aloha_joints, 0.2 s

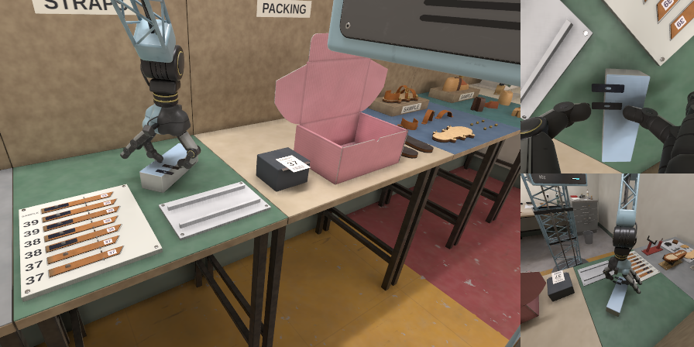R joints -36 83 -42 87 -101 -40 105, 766 85 68, 6 -1 -100, 85 52 5, 47, tips 0 -36 158, 30 124 157, 0 34 160, -30 125 157. Torso joints 786. Base. Camera 12 442 496, 64 -60 -49, -66 -75 5
[-0.627, 1.450, -0.734, 1.514, -1.754, -0.707, 1.825, 0.31, 0.000, -0.036, 0.158, 0.030, 0.124, 0.157, 0.000, 0.034, 0.160, -0.030, 0.125, 0.157, 0.786, 0.000, 0.000, 0.000]

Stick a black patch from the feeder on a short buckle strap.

[-0.623, 1.464, -0.728, 1.503, -1.746, -0.699, 1.823, 0.31, 0.000, -0.037, 0.158, 0.030, 0.124, 0.157, 0.000, 0.034, 0.160, -0.030, 0.124, 0.157, 0.786, 0.000, 0.000, 0.000]
